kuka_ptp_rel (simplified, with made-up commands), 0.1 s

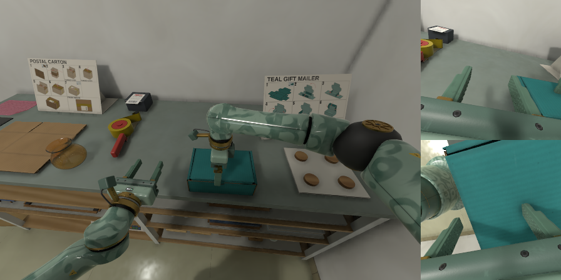R joints 89 8 -95 79 118 -101 12, 475 10 937, -6 1 -100, 100 1 -6, 96. L joints -8 41 -29 137 -32 -58 87, 434 226 992, 100 -2 -9, -2 -100 0, 60. Torso joints 348. Base. Head 5 43. Camera 145 7 1389, 72 6 -69, 9 -100 0

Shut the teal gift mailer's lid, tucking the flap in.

R: PTP_REL {A1 -0.03, A2 0.04, A3 -0.03, A4 0.10, A5 -0.06, A6 0.07, A7 0.03}
R: GRIP(95.9)
